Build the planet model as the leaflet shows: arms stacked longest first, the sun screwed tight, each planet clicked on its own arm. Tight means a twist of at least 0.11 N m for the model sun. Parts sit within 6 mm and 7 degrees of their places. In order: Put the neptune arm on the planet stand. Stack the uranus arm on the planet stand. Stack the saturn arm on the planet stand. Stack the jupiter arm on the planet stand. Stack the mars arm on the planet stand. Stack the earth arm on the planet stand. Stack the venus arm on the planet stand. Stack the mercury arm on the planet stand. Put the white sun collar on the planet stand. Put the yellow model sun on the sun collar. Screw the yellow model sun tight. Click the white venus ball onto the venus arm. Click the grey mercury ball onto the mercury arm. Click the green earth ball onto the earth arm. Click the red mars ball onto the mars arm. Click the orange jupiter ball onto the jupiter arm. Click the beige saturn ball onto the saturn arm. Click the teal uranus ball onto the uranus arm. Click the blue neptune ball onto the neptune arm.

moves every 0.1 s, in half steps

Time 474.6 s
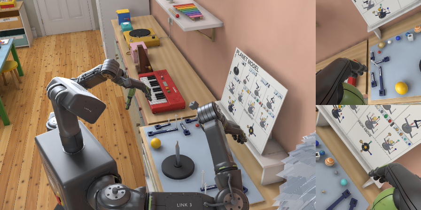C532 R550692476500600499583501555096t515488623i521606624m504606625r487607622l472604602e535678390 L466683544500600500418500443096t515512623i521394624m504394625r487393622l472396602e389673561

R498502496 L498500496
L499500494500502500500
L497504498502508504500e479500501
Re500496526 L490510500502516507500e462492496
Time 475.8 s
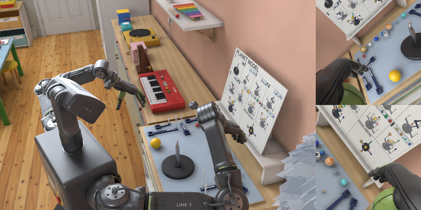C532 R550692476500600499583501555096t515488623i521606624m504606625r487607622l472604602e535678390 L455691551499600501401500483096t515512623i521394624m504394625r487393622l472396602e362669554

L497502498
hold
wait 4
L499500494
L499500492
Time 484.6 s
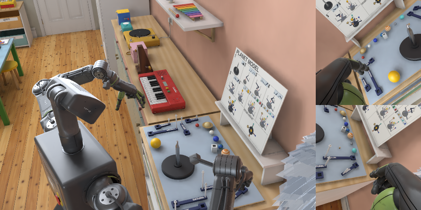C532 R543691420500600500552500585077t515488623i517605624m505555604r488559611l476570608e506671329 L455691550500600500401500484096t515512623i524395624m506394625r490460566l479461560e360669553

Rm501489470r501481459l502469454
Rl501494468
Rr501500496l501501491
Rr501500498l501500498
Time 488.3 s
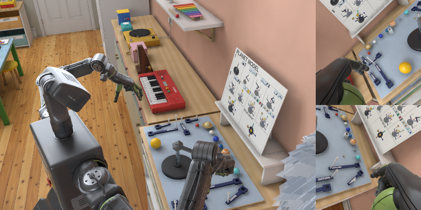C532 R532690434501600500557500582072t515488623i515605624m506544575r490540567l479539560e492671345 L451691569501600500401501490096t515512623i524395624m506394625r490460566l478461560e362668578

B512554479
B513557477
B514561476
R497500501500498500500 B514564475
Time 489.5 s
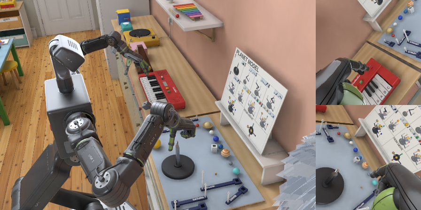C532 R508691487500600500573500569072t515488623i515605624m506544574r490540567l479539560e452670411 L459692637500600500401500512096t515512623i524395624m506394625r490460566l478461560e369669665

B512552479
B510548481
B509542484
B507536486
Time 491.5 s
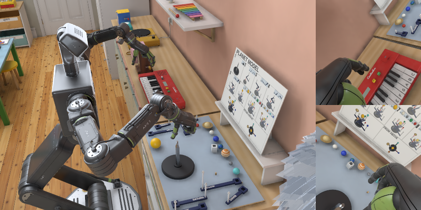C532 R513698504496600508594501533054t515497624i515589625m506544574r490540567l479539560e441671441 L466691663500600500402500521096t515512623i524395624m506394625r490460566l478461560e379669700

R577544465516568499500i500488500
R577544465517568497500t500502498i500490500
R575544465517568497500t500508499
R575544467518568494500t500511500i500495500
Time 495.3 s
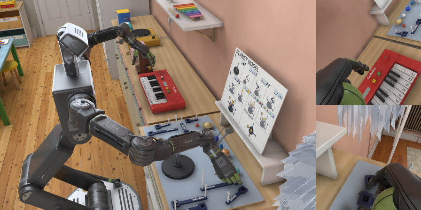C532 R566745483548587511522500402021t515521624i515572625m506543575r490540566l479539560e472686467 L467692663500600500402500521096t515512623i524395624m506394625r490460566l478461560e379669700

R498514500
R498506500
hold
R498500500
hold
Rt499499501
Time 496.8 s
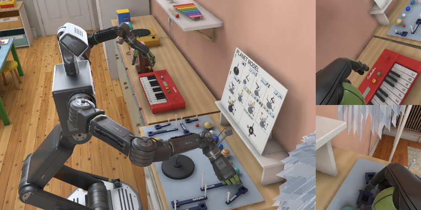C532 R566747483549587511522500403013t516526625i516564625m506543573r490540566l478539560e472688467 L466692663500600500402500521096t515512623i524395624m506394625r490460566l478461560e379669700

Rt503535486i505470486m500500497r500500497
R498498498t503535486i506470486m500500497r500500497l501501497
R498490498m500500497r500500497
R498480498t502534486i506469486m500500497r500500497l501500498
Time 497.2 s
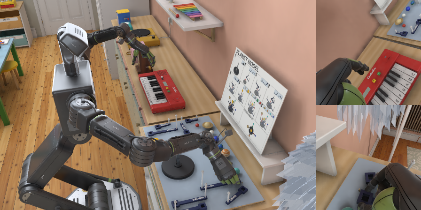C532 R566747483548587511522500402011t516527624i515564625m506544570r490540562l479540556e472687467 L467692663500600500402500521096t515512623i524395624m506394625r490460566l478461560e379669700

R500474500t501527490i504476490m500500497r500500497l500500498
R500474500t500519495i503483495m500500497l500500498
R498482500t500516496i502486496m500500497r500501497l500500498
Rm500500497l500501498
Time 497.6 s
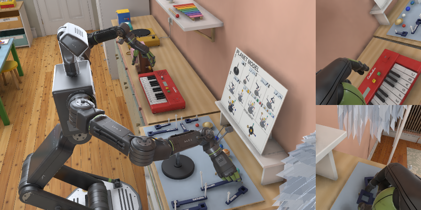C532 R566743483548587511522500402012t515527624i515565625m506544566r490540559l479540553e472686466 L467692663500600500402500521096t515512623i524395624m506394625r490460566l478461560e379669700

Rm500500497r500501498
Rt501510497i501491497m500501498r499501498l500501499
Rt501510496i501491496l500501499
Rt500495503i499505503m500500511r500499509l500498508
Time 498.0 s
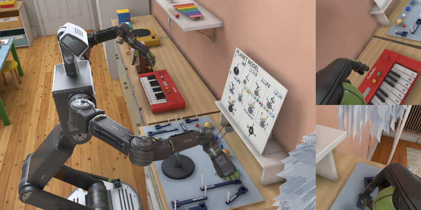C532 R566743483548587511522500402000t515541621i517552622m506544563r490541556l478541552e472686466 L467692663500600500402500521096t515512623i524395624m506394625r490460566l478461560e379669700

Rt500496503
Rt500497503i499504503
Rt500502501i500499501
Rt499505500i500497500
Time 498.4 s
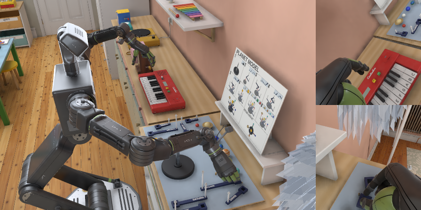C532 R566743483548587511522500402000t515538624i516557625m507544574r490540566l478539560e472686466 L467692663500600500402500521096t515512623i524395624m506394625r490460566l478461560e379669700

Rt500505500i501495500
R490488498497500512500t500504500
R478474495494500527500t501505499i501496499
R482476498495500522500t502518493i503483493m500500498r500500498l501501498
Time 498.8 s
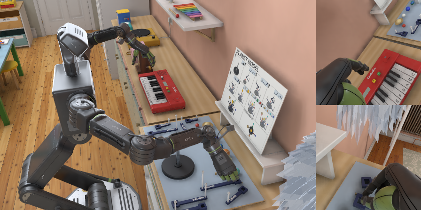C532 R564740482540591509522500402000t515541625i517553626m506544574r490540566l478539560e473684467 L467692663500600500402500521096t515512623i524395624m506394625r490460566l478461560e379669700

Rt501516494i502485494m500500497r500500497l501501497
Rt500506498i500495498m500500497l502501497
R496498499500500502500t501503499i500497499m500500497r500500498l501500498
R478490495496500518500t501498500i500502500m500500499
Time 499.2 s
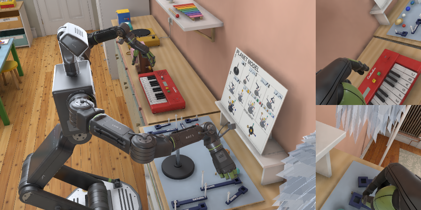C532 R563740482536593508522500402000t514543624i517553626m507544571r490540563l480540557e473683467 L467692663500600500402500521096t515512623i524395624m506394625r490460566l478461560e379669700

R457484491492500539500t500487501i499512501m500500501r500500501l500500501
R449494489490500549500t500478500i498520500m500500504r500500502l500500502
R455512490492500547500t500478500i498519500
R469516493495500534500t500486499r500500502l500500502
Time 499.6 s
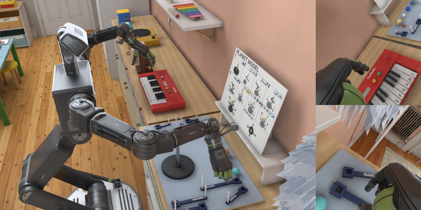C532 R552740480506600502522500402018t515524625i515570626m507544574r490540564l479539558e475682470 L466692663500600500402500521096t515512623i524395624m506394625r490460566l478461560e379669700

hold
hold
hold
hold
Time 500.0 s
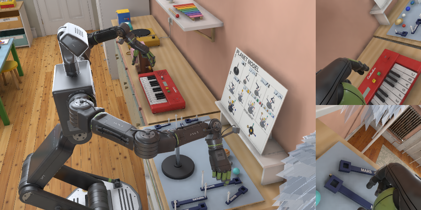C532 R551741480500600501522501403026t515518624i515575626m507544574r490540565l479539559e476682471 L467692663500600500402500521096t515512623i524395624m506394625r490460566l478461560e379669700

Rt500499501i501503501m500499503
Rt500490502i501512501m499501517
Rt500479501i504522500m498520539
Rt501474498i506523498m499545546
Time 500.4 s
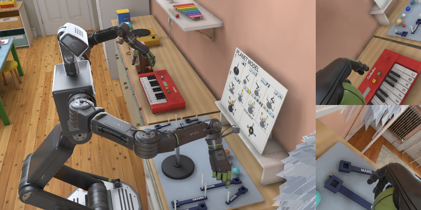C532 R551741480500600501522501403052t514504626i517591627m505551603r490540565l479539559e476682471 L467692663500600500402500521096t515512623i524395624m506394625r490460566l478461560e379669700

Rt501479497i506519497m501555533
Ri505511498m502545513
Ri503505499m501524501
hold
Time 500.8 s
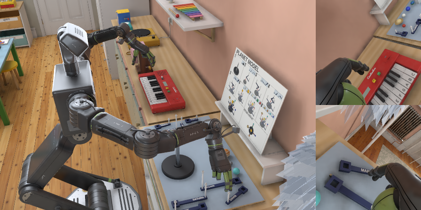C532 R551741480500600501522501403096t515488623i523606624m506604626r490540565l479539559e476682471 L467692663500600500402500521096t515512623i524395624m506394625r490460566l478461560e379669700

Rm500503499
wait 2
Rt500515501i500486501m500489500
Rt500517501i500485501m500488500
Ri500487500m500488500
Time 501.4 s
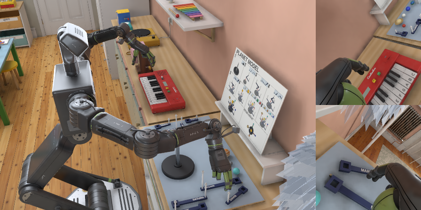C532 R551741480500600501522501403081t515499624i523594626m506598625r490540565l479539559e476682471 L467692663500600500402500521096t515512623i524395624m506394625r490460566l478461560e379669700

Rt500512500i500489500m500488500
Rt500515500i500488500m500488500
Rt500515500i500487500m500488500
Rt500512500i500488500m500488500
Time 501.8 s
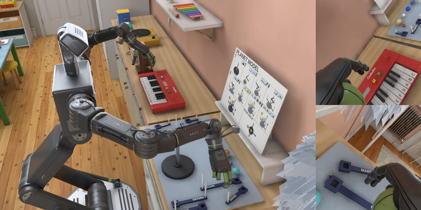C532 R551741480500600501522501403051t515516624i523580625m506583625r490540565l479539559e476682471 L467692663500600500402500521096t515512623i524395624m506394625r490460566l478461560e379669700

Rt500509500i500488500m500488500
Rt500507500i500495500m500488500
Rt500502500i500495500m500495500
Rt500502500i500497500m500495500
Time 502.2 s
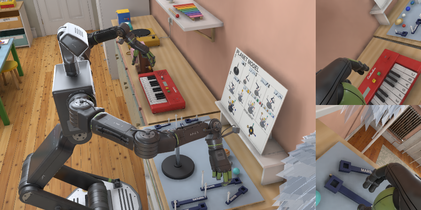C532 R551741480500600501522501403030t515525624i523570625m506570625r490540565l479539559e476682471 L467692663500600500402500521096t515512623i524395624m506394625r490460566l478461560e379669700

Rt500505499i500496499m500497499
Rt500502500i500499500m500498500
Rt500509498i500495499m500496499r500500499l500500499
Rt500499500i500501500m500501500r500500501l500499500
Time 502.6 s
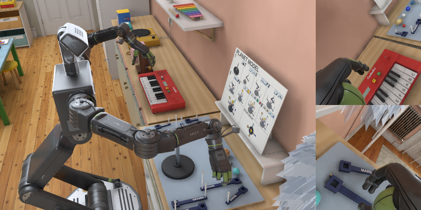C532 R551741480500600501522501403023t515528624i523566625m506567625r490540565l479539559e476682471 L467692663500600500402500521096t515512623i524395624m506394625r490460566l478461560e379669700

Ri500501500m500501500
Rl500500501
hold
hold
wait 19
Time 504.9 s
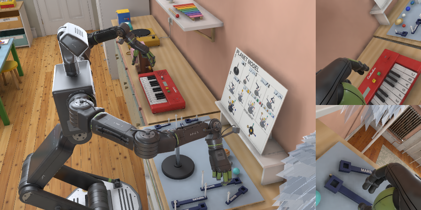C532 R551741480500600501522501403026t515527624i523567625m506568625r490540566l479539560e476682471 L467692663500600500402500521096t515512623i524395624m506394625r490460566l478461560e379669700

R498506500
R498516500
R498524500
R498526500498498500500
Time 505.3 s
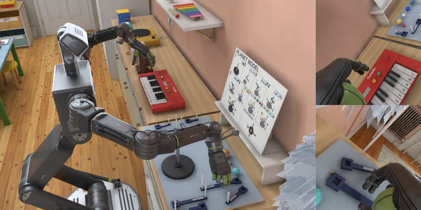C532 R551745480500600501522501403026t515527624i523567625m506568625r490540566l479539560e476683472 L467692663500600500402500521096t515512623i524395624m506394625r490460566l478461560e379669700

R498520500
R496510499500500500500
R498502500
hold
hold
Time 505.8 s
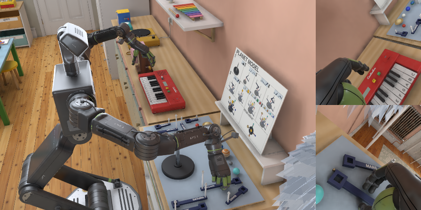C532 R550747480500600500523500403026t515527624i523567625m506568625r490540566l479539560e476685472 L467692663500600500402500521096t515512623i524395624m506394625r490460566l478461560e379669700

Rt500503500i500496500m500496500
R498500500500498500500
Rm500496500
R498500498500502500500t500503500i500496500m500496500
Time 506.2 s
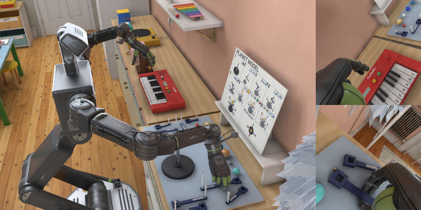C532 R550747480500600500524500403020t515528624i523563625m506564625r490540566l479539560e476685472 L466692663500600500402500521096t515512623i524395624m506394625r490460566l478461560e379669700

Rt500504500i500496500m500496500
Ri500496500m500496500
Ri500499500m500499500r500500499
R497500497t501508498i500498499m500497499r500500498l500500498
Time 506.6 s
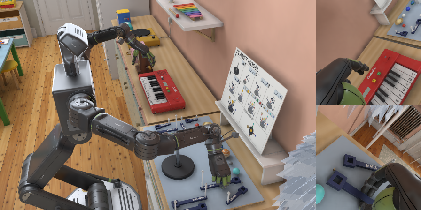C532 R550747480500600501523501403016t515529625i524560625m506560625r490540566l479539560e476685472 L467692663500600500402500521096t515512623i524395624m506394625r490460566l478461560e379669700

R488500499t501513496i499496498m500496498r500500497l501500497
R479500502t501511497m500495498r500500497
R472498504i499496499r500500497l501501497e491492484
R474498505t500507498r500500497
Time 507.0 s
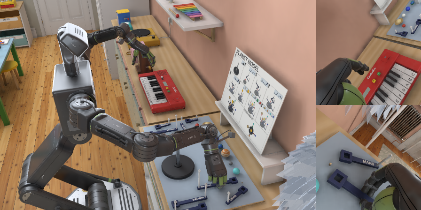C532 R547747480500600500523500403010t516534623i523559624m506559624r491540563l479539557e475684469 L467692663500600500402500521096t515512623i524395624m506394625r490460566l478461560e379669700

R483498503r500500497l500500498
Rt500508498i500495499r500500497l500500498
Rl500500498
Rr499500497l500501498
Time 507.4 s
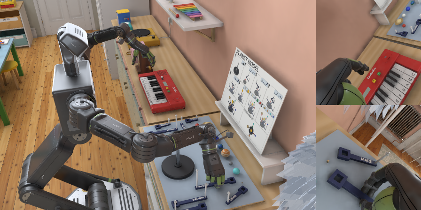C532 R545747481500600500523500403010t516534624i524559625m506559624r491540559l479540554e474684468 L467692663500600500402500521096t515512623i524395624m506394625r490460566l478461560e379669700

Rt500506498i499496499m500497499r500500498
Rt500502500i500499500m500499500r500500501l500500501
Rt500499500i500501500m500501500
Rt500497500i500504500m500503500
Rt500495500i500505500m500505500
Rt500485500i500515500m500514500r500500502l500499502
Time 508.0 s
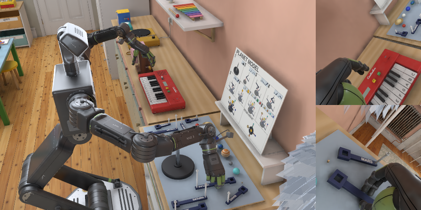C532 R545747481500600500523500403017t516531624i524563625m506563625r491540560l479540554e474684468 L467692663500600500402500521096t515512623i524395624m506394625r490460566l478461560e379669700

Rt500483500i500516500l500499504
Rt499483500i500515500r500500502
Rt499492500i500510499r500500502l501500503
Rt500501501i500506500m500501501
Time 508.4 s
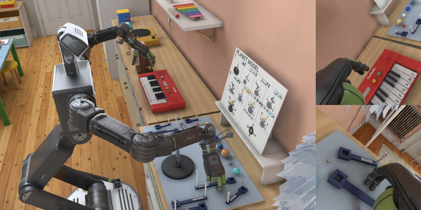C532 R545747481500600500523500403048t515513624i524580625m506574625r491540563l479539558e474684468 L467692663500600500402500521096t515512623i524395624m506394625r490460566l478461560e379669700

R500494500t500505500i500501500r500500502
R510472502i500500501r499500503l500500501
R527450506t500507499i500496500m500498499r499500502
R552448513t501510499i500495500m500495499r500501498l500500498
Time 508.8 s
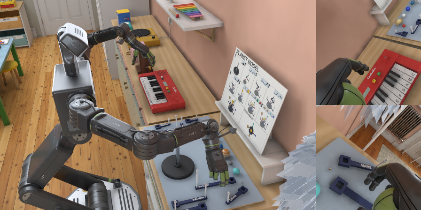C532 R549741482500600500523501403041t515520624i524579625m506573625r490540565l479539559e475682470 L467691663500600500402500521096t515512623i524395624m506394625r490460566l478461560e379669700

R572462517t500500501i500495500m500501500r500500501l500500501
R564486516t500499500i500499500m500501500r500500501l500500501
R543504509t499495501i500498501m500503501
R520508504i500499500m500501500
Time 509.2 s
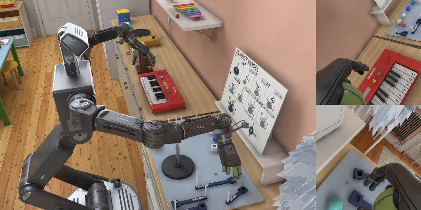C532 R562739485499600501523501403040t515520624i524576626m506574625r490540566l478539560e483681484 L467692663500600500402500521096t515512623i524395624m506394625r490460566l478461560e379669700

hold
hold
hold
R498506498
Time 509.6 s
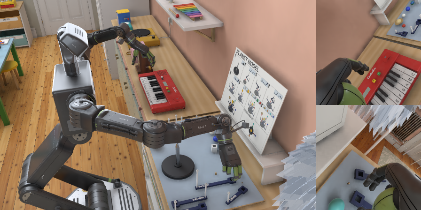C532 R562739485500600500523500403040t515519625i524575625m506574625r490540566l478539560e483682485 L466692663500600500402500521096t515512623i524395624m506394625r490460566l478461560e379669700

R498512498500502500500
R500520498500504500500
R501526496
R498526498500502498500
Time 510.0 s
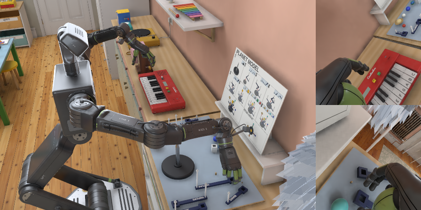C532 R562744484500600500521500402040t515519625i524575625m506574625r490540566l478539560e484684487 L467692663500600500402500521096t515512623i524395624m506394625r490460566l478461560e379669700

R498522500
R498514500
R498506500
hold
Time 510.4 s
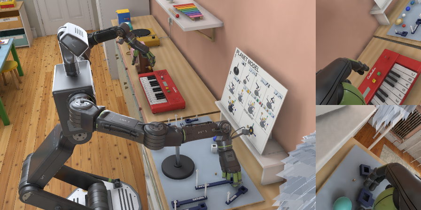C532 R562747484500600500520500402040t515519625i524575625m506574625r490540566l478539560e483686487 L467692663500600500402500521096t515512623i524395624m506394625r490460566l478461560e379669700

R498498500
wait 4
R497498497
hold
hold
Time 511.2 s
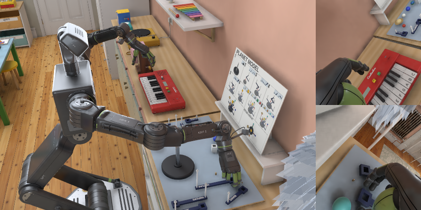C532 R562747484500600500520500402040t515519625i524575625m506574625r490540566l478539560e483686487 L467692663500600500402500521096t515512623i524395624m506394625r490460566l478461560e379669700

hold
R498498500500498500500t500506500i500496500m500495500
hold
Ri500496500m500495500
R498498500500502500500t500505500i500496500m500495500
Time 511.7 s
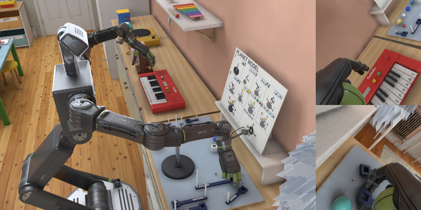C532 R562747484500600500521500402031t515524625i524570625m506569625r490540566l478539560e483686487 L467692663500600500402500521096t515512623i524395624m506394625r490460566l478461560e379669700

Rt500505500i500496500m500495500
Rt500505500i500496500m500495500
Rt500501499i500496500m499500500
Ri500496500
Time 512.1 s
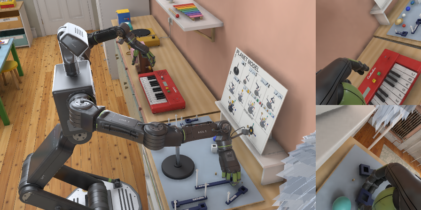C532 R562747484500600500520500402026t515525625i524566625m506567626r490540566l478539560e483686487 L467692663500600500402500521096t515512623i524395624m506394625r490460566l478461560e379669700

Rt500506499i500499500m500497499
Rt501517496i499495498m500492497r500501498l501500498
Rt503526493i499491497m500488496r500500497
Rt503527491i498488496m500487495l501500497
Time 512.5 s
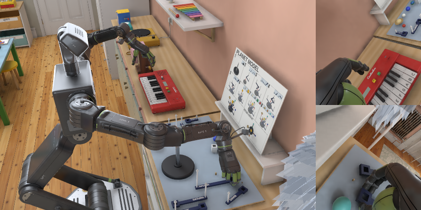C532 R562747484500600500520500402023t515528624i524566625m506566625r490540564l479539558e483686487 L467692663500600500402500521096t515512623i524395624m506394625r490460566l478461560e379669700

R498490500r500500497l501500497
R498480500r500500497
R498474498l500500498
R498474498r500500497l500500498e504480499
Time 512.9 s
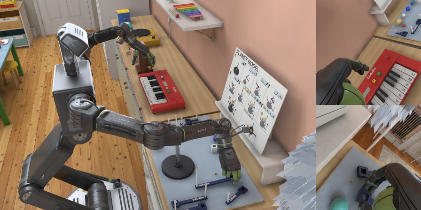C532 R562744484500600500520500402022t515529624i523566625m507566625r490540561l479539555e483685486 L467692663500600500402500521096t515512623i524395624m506394625r490460566l478461560e379669700

Re502486500
R498492500r500501497l500501498
hold
Rm499486494l500501498
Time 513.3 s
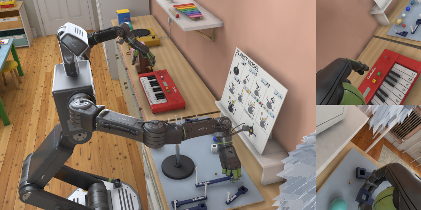C532 R562742484500600500520500402022t515529624i523566625m507566625r490541558l478540553e483683486 L467692663500600500402500521096t515512623i524395624m506394625r490460566l478461560e379669700

R498492498
R498464498r500501499l500501498
R498432500500494500500
R493404503500474502500
